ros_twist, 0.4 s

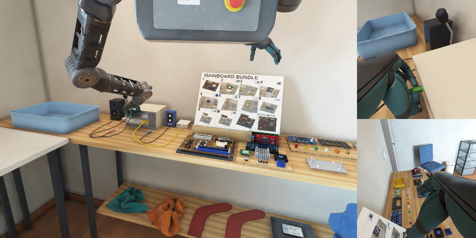R 322 -336 1234, 39 -46 -80, -72 -69 5, 96, tips 15 -12 123, 21 106 124, 4 106 125, -13 107 122. L 580 271 890, 37 -13 -92, -33 -94 0, 4, tips 14 -33 106, 19 -58 109, 7 -45 63, -10 -43 56. Camera -634 98 1257, 95 -6 -30, -6 -100 2

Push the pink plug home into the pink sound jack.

right_twist: {linear: {x: -0.001, y: -0.001, z: 0.000}, angular: {x: 0.00, y: 0.00, z: 0.00}}
right_gripper: {position: 0.096}
right_thumb: {thumb_x: 0.000, thumb_y: 0.000, thumb_z: 0.000}
right_index: {index_x: 0.000, index_y: 0.000, index_z: 0.000}
right_middle: {middle_x: 0.000, middle_y: 0.000, middle_z: 0.000}
right_ring: {ring_x: 0.000, ring_y: 0.000, ring_z: 0.000}
left_twist: {linear: {x: -0.013, y: 0.007, z: 0.026}, angular: {x: 0.00, y: 0.00, z: 0.00}}
left_gripper: {position: 0.014}
left_thumb: {thumb_x: 0.009, thumb_y: 0.010, thumb_z: -0.001}
left_index: {index_x: -0.003, index_y: -0.018, index_z: -0.003}
left_middle: {middle_x: -0.001, middle_y: 0.002, middle_z: 0.022}
left_ring: {ring_x: 0.000, ring_y: 0.005, ring_z: 0.022}
